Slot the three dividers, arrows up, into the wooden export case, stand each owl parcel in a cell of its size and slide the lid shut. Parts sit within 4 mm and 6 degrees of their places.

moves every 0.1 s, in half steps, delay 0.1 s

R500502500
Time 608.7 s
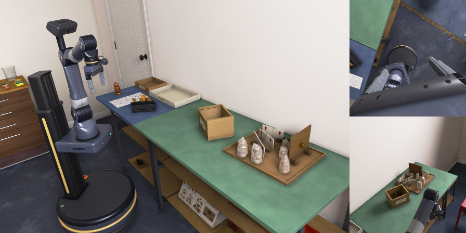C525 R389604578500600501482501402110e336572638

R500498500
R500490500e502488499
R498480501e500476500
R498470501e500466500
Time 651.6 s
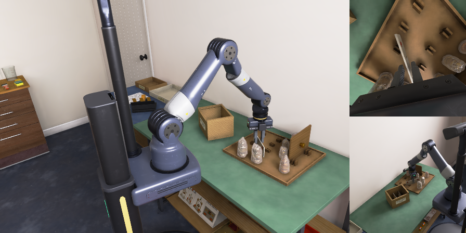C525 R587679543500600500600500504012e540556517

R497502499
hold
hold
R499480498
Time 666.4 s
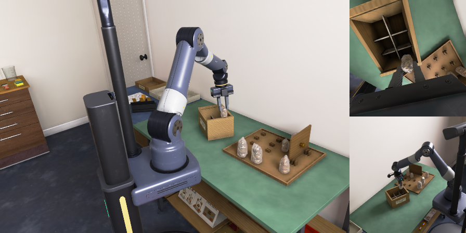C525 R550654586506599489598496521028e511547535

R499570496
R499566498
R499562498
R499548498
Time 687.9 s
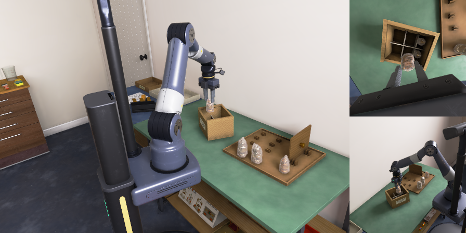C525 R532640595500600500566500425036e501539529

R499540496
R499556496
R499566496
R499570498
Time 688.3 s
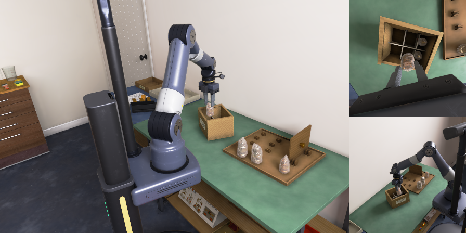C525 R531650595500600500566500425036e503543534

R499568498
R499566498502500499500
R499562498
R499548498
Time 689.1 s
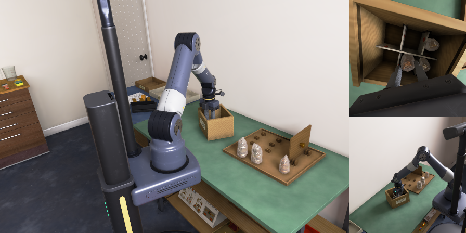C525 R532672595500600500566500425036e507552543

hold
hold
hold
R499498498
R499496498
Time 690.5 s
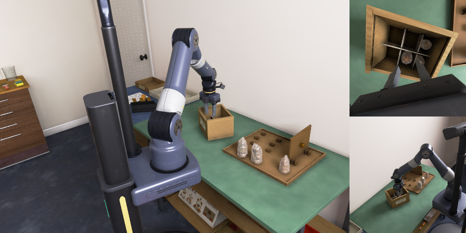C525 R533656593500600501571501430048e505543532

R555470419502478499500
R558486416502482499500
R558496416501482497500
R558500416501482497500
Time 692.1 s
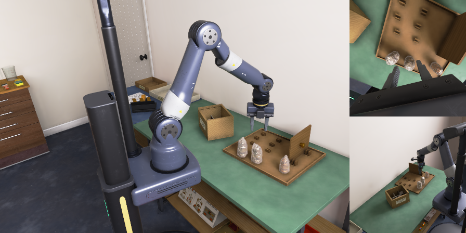C525 R584651520500600510598502481048e525537496

R553524420501480497500
R555532419502480499500
R549538428502482499500
R542540437501482497500
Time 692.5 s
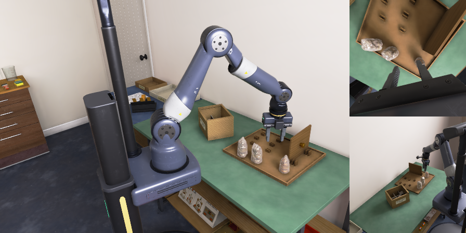C525 R596656503499599512600501496048e535544488

R530534454501486497500
R519526471499492498500
R508514486
hold
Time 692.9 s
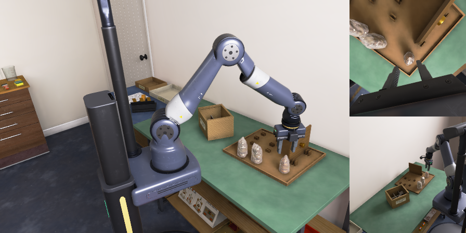C525 R602663494499599512600500505048e541548485

R497500499500500500500
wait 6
R498502501
hold
R496502501
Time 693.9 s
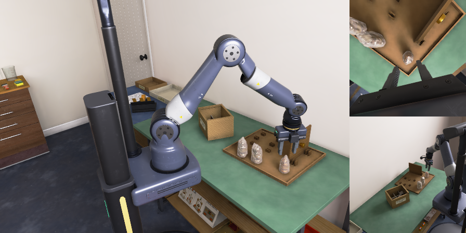C525 R602663494499599512600500505048e541548485

hold
hold
R500500500
R500502500
R498512501500498500500
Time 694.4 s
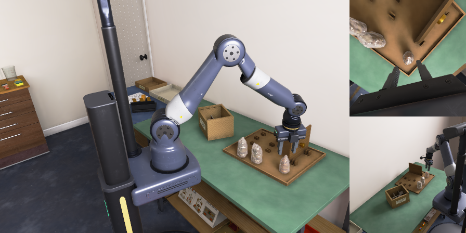C525 R602663494499599512600500505048e541548485

R499524503500494500500
R500534504500492500500
R502538506500492500500
R502534506500494500500
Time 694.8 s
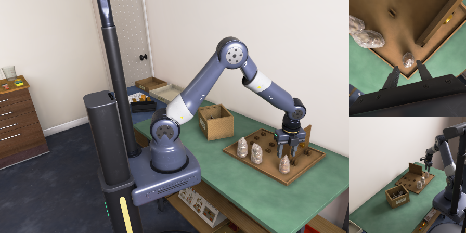C525 R602670495498599512599500511048e545552486

R500524504502496499472
R496514501
R497506499499500498500
hold
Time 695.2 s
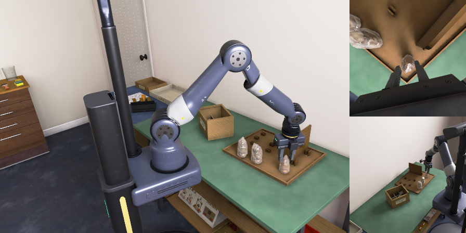C525 R602673496499599513599500512032e546554486

hold
hold
R499482498500502500500
R499458498500506500500
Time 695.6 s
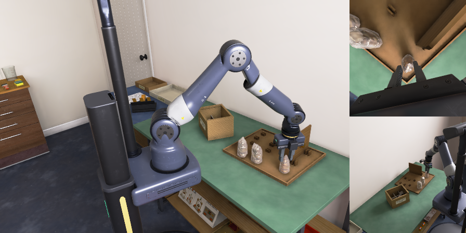C525 R603672496499599512599500512031e545553486

R498432501500508500500
R497414503500512500500
R492404512500514500500
R485404523500516500500
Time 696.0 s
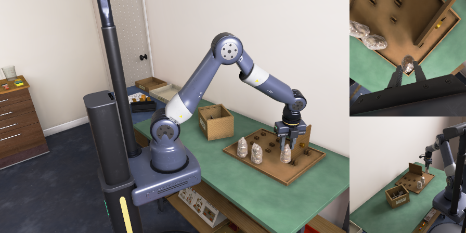C525 R602653497500599512600500503031e536544486

R475416542500518500500
R467432558501518502500
R460452573503516501500
R455472584502516499500
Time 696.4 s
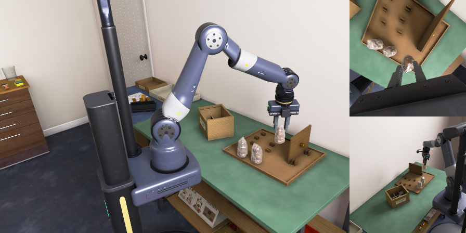C525 R595638509501599512599500490031e524536490

R451488590500516500500
R451498590501514502500
R452500591503514501500
R451500590502514499500
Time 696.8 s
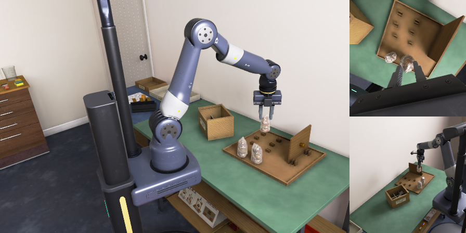C525 R585636529503599512598500478031e517533497

R451500590502512499500
R450500592500512500500
R451502590501514502500
R451502590503514501500
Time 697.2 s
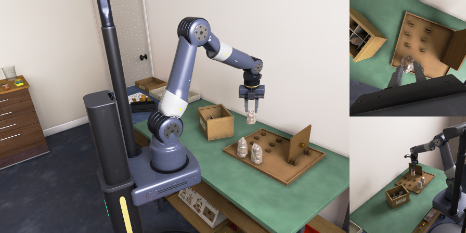C525 R574636550504599511595500468031e512533504

R452500587502512499500
R451500590502512499500
R451500590503514501500
R451500590501512502500
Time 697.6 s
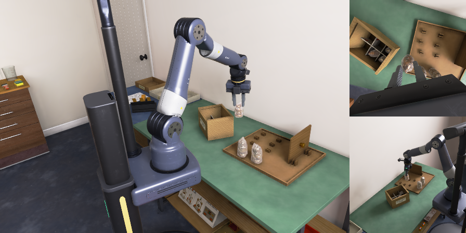C525 R563636570505599511591500459031e509534513

R452504587500510500500
R452506587502510499500
R454508582503512501500
R457512577503512501500
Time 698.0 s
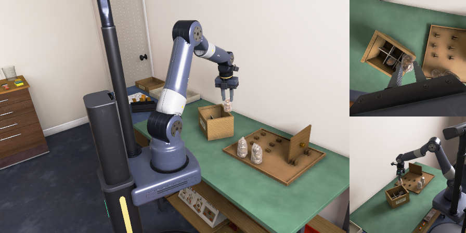C525 R552637589506599511587500451031e507538523

R468514557502512499500
R481514533500510500500
R491510514
hold
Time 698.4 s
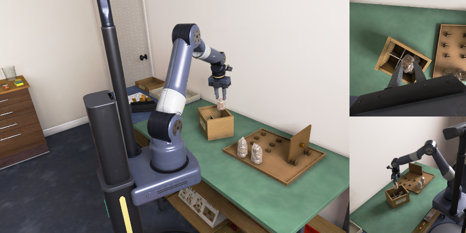C525 R548640598507599510584500445031e506541529

hold
R500500496
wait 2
R500500496
hold
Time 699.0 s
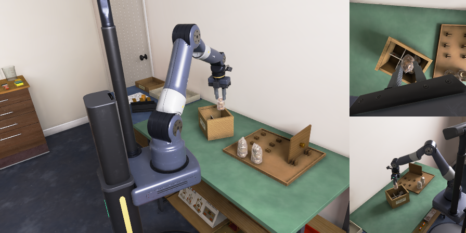C525 R548640598507599510584500445031e506541529

R500500496
hold
hold
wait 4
R497520499
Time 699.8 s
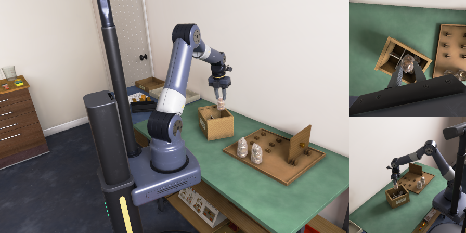C525 R548640598507599510584500445031e506541529

R496540500
R497558499
R499566498
R499570496
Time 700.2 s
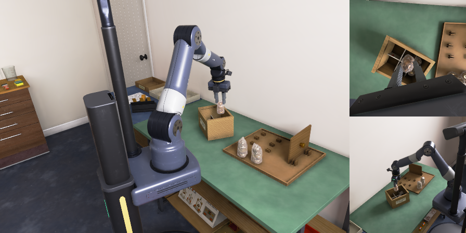C525 R547649598507599510584500445031e509545533

R499570498
R499566498
R499560498
R501548497
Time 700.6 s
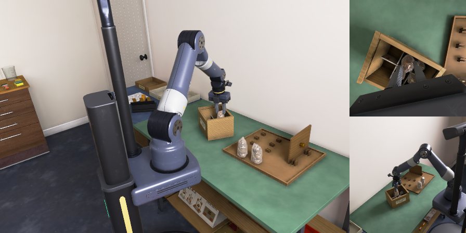C525 R547664598507599510584500445031e512551539

R501536497
R501522497
R499514498502500499510
R499506498502500499508
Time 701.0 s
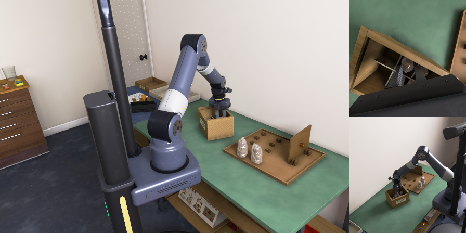C525 R548672598507599510584500445032e514554541

hold
hold
hold
R499498498
R499496498
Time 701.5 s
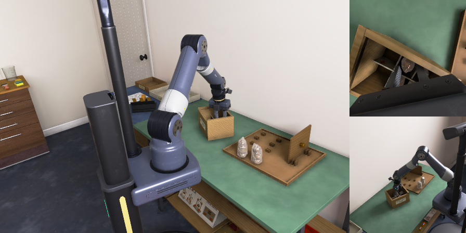C525 R548672598507599511584500445039e514554541

R499496498
hold
hold
hold
R499482498
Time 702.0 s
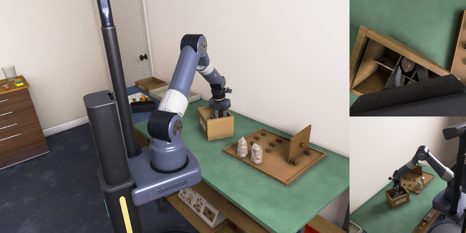C525 R548671598507599511584500445039e514553541

R499458498
R499432498
R502418493500504500519
R509420469500516500500
